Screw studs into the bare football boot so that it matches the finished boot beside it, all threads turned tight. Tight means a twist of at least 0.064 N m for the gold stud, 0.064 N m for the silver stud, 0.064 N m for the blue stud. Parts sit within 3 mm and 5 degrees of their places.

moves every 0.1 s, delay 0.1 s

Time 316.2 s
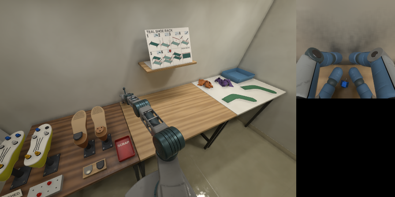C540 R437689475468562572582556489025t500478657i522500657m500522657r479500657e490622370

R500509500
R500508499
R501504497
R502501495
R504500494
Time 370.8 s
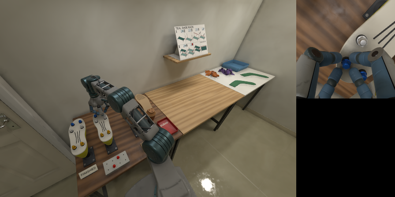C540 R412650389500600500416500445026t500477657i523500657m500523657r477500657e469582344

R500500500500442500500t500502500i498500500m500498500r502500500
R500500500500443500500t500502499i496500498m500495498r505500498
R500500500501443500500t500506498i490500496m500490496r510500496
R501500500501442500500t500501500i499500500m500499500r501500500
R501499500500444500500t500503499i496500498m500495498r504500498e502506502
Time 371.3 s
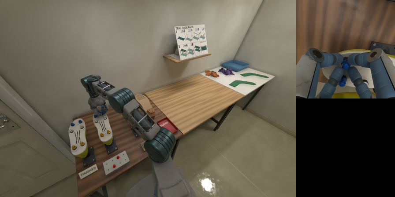C540 R412651389500600500505500400018t500481656i517500655m500518656r483500655e470584345

R500499501500460500500t500505498i492500496m500490495r508500496
R500500501500481500500t500508496i487500493m500486493r514500493
R500500500500494500500
Rt500503498i492500496m500491495r510500495
R500500500500517500500i492500496
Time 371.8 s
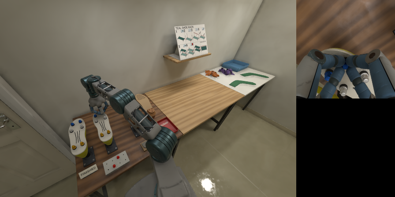C540 R412650389500600500559500419011t500485655i514500654m500515655r484500655e470586346

R500500500500540500500
R500500500500554500500t500504498i491500495m500490494r511500494
R500500501500558500500t500505497i489500494m500488493r512500493
R500500501500558500500
R500500501500558500500m500488494e500498499
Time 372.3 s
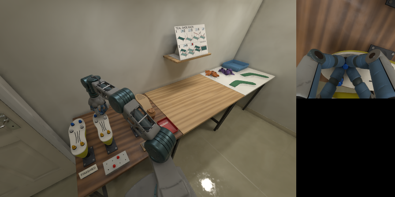C540 R412650389500600500496500400011t500485654i514500654m500515655r484500655e470584345

R500499501500558500500t500504498
R500499501500558500500
R500500501500558500500
R500500501500558500500
R500500501500558500500
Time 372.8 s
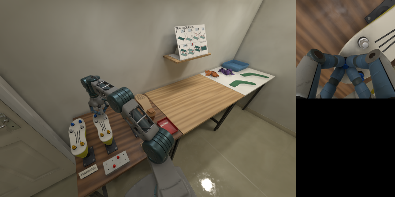C540 R412650389500600500412500453011t500485654i514500654m500515655r485500655e469582344

R500500502500558500500
R501500502500558500500
R501500501500558500500r512500494e500499500
R501500501500558500500
R501500502500558500500
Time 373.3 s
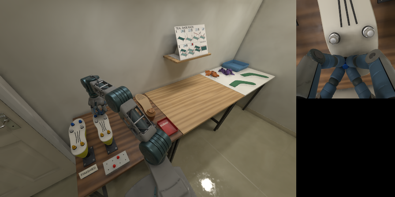C540 R412651389500600500414500552011t500485654i514500654m500515655r485500655e468580343

R501500501500559500500
R501500501500559500500
R501500501500558500500
R501500501500558500500
R501500501500558500500
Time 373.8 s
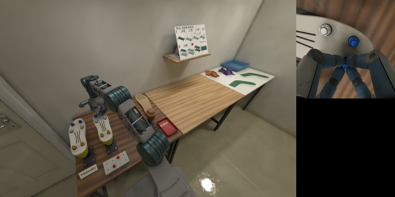C540 R412651389500600500502500600011t500485654i514500654m500515655r484500655e466579341

R501500501500558500500
R501500501500558500500
R501500501500558500500
R501500500500558500500i489500494
R501500500500558500500t500504498
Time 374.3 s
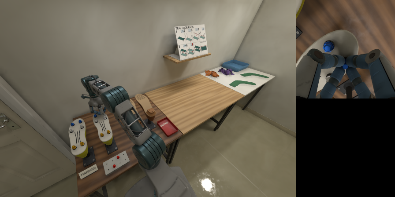C540 R412651389500600500587500549011t500485654i514500654m500514655r484500655e464577340

R501500500500558500500
R500500500500556500500t500504499i490500495m500490495r512500494
R500500500500540500500t500503499i491500495m500491495r510500494
R500500500500519500500t500502499i493500496m500492496r509500495
Rt500501500i495500497m500494497r507500496
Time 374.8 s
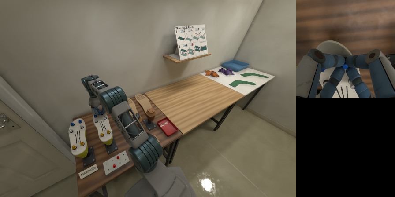C540 R412651389499600500591500458011t500484655i514500654m500515655r484500655e463577338

Rt500500501i496500498m500496497r506500497
Rm500496498
Rt500499500i497500499m500497498r505500498
Rt500499500i499500500m500498500r503500499
Rm500499500r502500499
R500500501500499500500t500501500i499500500m500499500r501500500
R500500501500490500500t500499500i501500499m500501499r499500499
R500500500501470500500t500498500i502500499m500502499r498500499
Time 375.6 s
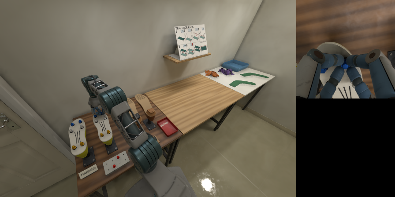C540 R412651389499600500589500454014t500483656i515500655m500516655r483500656e462577337

R500500500501453500500r498500499
R500500500500445500500r499500500e506501506
R501500500500443500500r500500501
R501500500500442500500t500498500i502500501m500502501r499500501
R500500499500442500500t500497501i504500502m500503502r498500501
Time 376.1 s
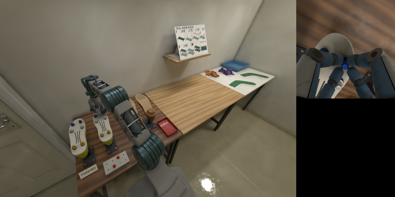C540 R412651389500600500595500530018t500481656i517500654m500518655r481500655e464577339

R499500500500442500500m500503502r498500501
R500500501500443500500t500498501i504500502m500503501r497500501
R500499500500443500500i503500502m500503501
R500499500500442500500t500499501r498500501
R501500500500442500500i502500501m500502501
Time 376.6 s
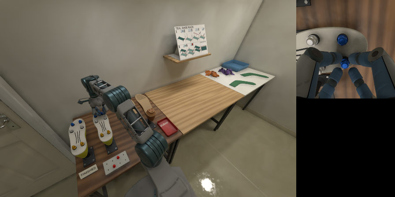C540 R412651389500600500523500597025t500478657i522500656m500521656r478500657e466578341

R501501500500443500500
R500500500500443500500
R500500500500442500500
R500500500500442500500
R500500500501443500500
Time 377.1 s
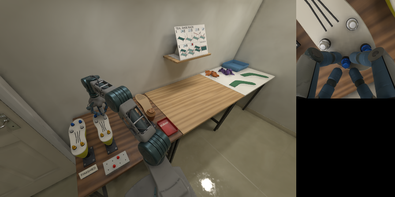C540 R412651389500600500428500569027t500477658i523500657m500523657r477500657e468580343

R500500500501443500500e503506503
R500500500500442500500
R500500500500442500500
R500500500500442500500
R500500499500443500500
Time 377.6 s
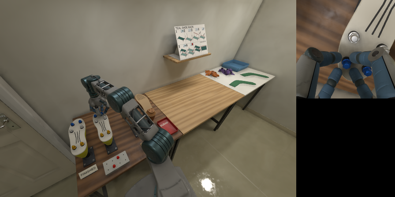C540 R412651389499600500404499473027t500477658i523500657m500523657r477500657e469582344

R500500500500443500500t500502499i498500499m500498499r502500499
R500499500501443500500t500505498i493500497m500493497r507500497
R500500500501442500500t500501499i498500499m500498499r502500499
R500500500500442500500t500504498i493500497m500493497r507500497
R501500500500442500500t500507497i489500495m500489495r511500495
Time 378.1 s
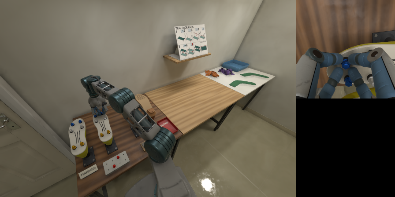C540 R412650389500600500474500403020t500480656i519500656m500519656r481500656e470584345

R500500500500443500500t500510496i486500493m500486493r514500493
R500499500501451500500t500505498i493500496m500492496r508500496
R500499501500471500500t500504498i490500495m500490495r511500495
R501499500500488500500
R501500500500496500500
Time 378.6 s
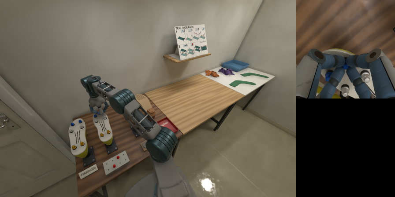C540 R412651389500600500557500418011t500485654i515500654m500515654r484500654e470586346

R501500500500507500500r511500494
R500500500500529500500
R500500500500548500500
R500499500500557500500
R500500501500558500500e500498499
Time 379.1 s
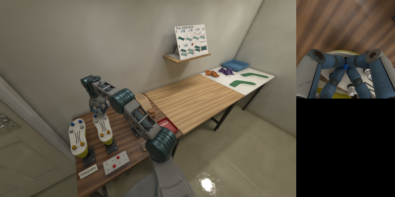C540 R412651389500600500527500404011t500485654i515500654m500515654r485500654e470585345

R500500501500558500500
R500500501500558500500m500489494
R500500501500558500500
R500500501500558500500
R500500501500558500500
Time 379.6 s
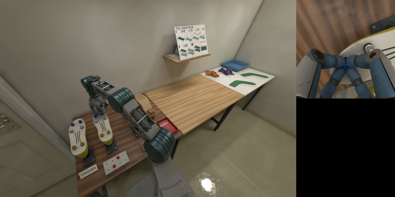C540 R412651389500600500430500428011t500485654i515500654m500515654r485500654e469583345

R500500501500558500500
R500500501500558500500
R500500501500558500500
R500500501500558500500e499498498
R500500501500558500500m500490495
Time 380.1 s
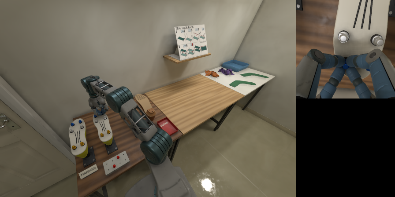C540 R412651389500600500403500523011t500485654i515500654m500515654r485500654e468581343

R501500501500558501500
R501500501500558500500
R501500501500558500500
R501500501500558500500
R501499501500558500500
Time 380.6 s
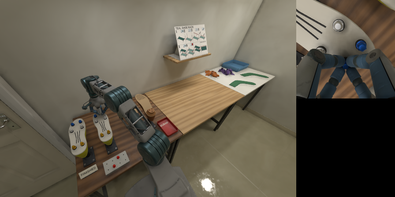C540 R412651388500600500471500596011t500485654i515500654m500515654r485500654e467579342

R501500501500558500500
R501500501500558500500i490501495
R501500501500558500500i490501495e499499499
R501500501500558500500
R501500501500558500500
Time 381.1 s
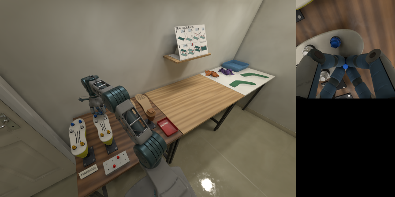C540 R412651389500600500568500574011t500485654i515500654m500515654r485500654e465578340

R501500501500558500500
R501500501500558500500
R501500501500558500500
R501500501500550500500i491501495m500491495
R500500500500530500500
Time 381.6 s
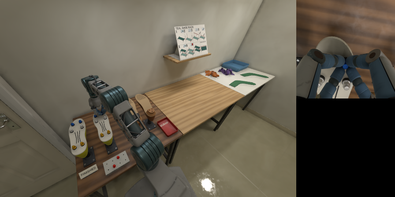C540 R412651389500600500598500479011t500485654i514500654m500515654r485500654e463577339

Ri492500495r510500494
R500500501501502500500
hold
R501499501500500500500r511500494
hold
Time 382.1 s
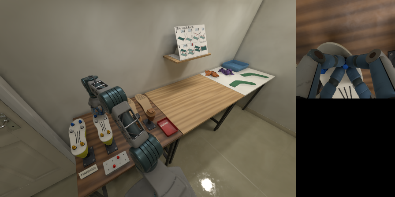C540 R412651389500600500588501453011t500485654i514500653m500515654r485500654e463577338

Rm500490495
Rt500503498i493500496m500491495r509500495
R500500501500499500500t500501499i497500498m500496498r504500498
R500500501500496500500t500499500i501500500m500501500r499500500
R500500500500480500500t500497500i503500500m500503500r497500500
R501500500500460500500
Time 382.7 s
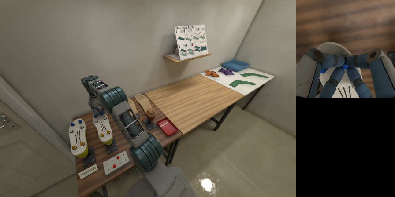C540 R412651389500600500591500458013t500484654i515500654m500516655r483500655e463577338

R501500500500448500500
R500500500500444500500
R499500500500442500500t500499501i501500501m500502501
R500500500500442500500r499500501
R500500500500442500500
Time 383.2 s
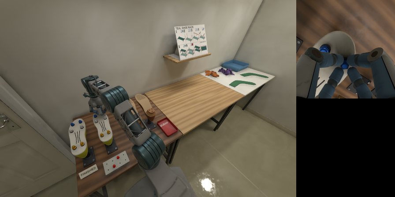C540 R412651389500600500587500549018t500481655i518500654m500519655r481500654e464577339

R500499500500442500500t500497502i503500502m500503502r497500502
R500500500500442500500t500496502i505500502m500504502r496500502
R500500500500443500500t500496502i505500503m500505502r496500502
R501500500500443500500t500497501i504500502r496500501e506504505
R500500500500442500500i503500501
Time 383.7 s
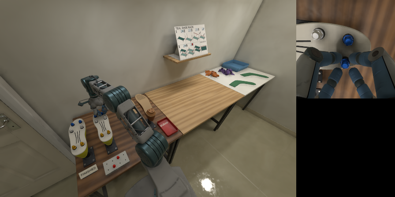C540 R412651389500600500502500600027t500477657i523500657m500523657r477500657e466578341

R501500500500442500500
R500500500500443500500t500499500m500501500
R500500500500443500500
R500500500500442500500
R500500500500442500500
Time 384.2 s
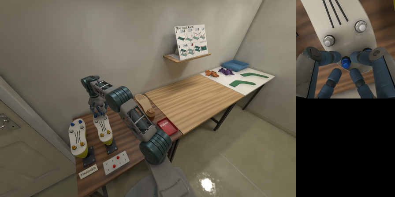C540 R412651389500600500415500553031t500475657i525500657m500525657r475500657e468580343

R500500500500443500500
R500500500500443500500
R500500500500442500500
R500499499500442500500
R500500500501443500500t500503500i497500500m500497500r502500500
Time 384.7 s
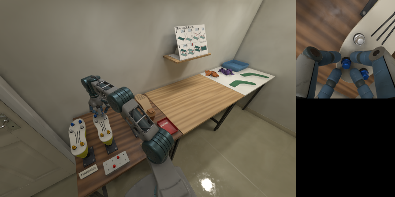C540 R412651389500600500411499454031t500475657i525500657m500525657r475500657e469582344

R500500500501443500500t500504500i496500500m500496500r504500500e502507502
R500500500500442500500t500504500
R501500500500442500500t500503499i496500499m500496499r504500499
R500500500500443500500t500501500i499500500m500499500r501500500
R500499500501443500500t500503499i495500498m500494498r505500498
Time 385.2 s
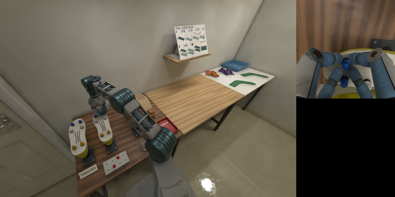C540 R412651389500600500495500400022t500480657i520500657m500521657r479500657e470585345

R500500500500444500500t500501501i499500501m500499501r500500501
R500500500500460500500t500504501i497500501m500497501r509500501
R500500500500481500500i497500501m500497501
R500500500500493500500t500505500i496500500m500495500r504500500
R501500501500499500500t500505500i495500500m500495500r498500500
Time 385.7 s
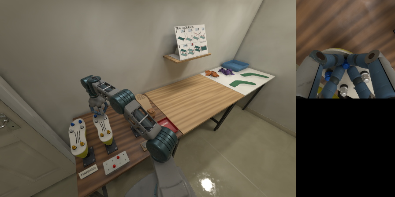C540 R412651389500600500559500419015t500483658i517500658m500517658r485500658e470586346

R501500501500517500500t500505498i493500497m500493497r509500496
R501500501500540500500t500510494i485500492m500484491r520500490
R500500500500553500500t500515490i478500486m500476485r528500484
R500500500500557500500i478500486m500476485r527500483
R500500500500557500500e500499499
